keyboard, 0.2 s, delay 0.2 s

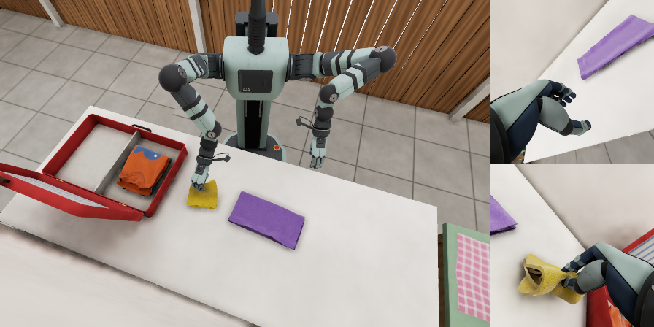R -182 994 431, -8 97 -23, -35 -25 -90, 3, tips 5 24 104, 18 38 104, 5 42 107, -10 40 103. L 273 917 528, 0 100 0, 3 0 100, 50, tips 12 -8 104, 18 -71 105, 3 -71 105, -11 -71 102. Base. Camera 1082, 0 87 48, 100 0 0

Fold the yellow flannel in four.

R> f2 w16 i1 x3
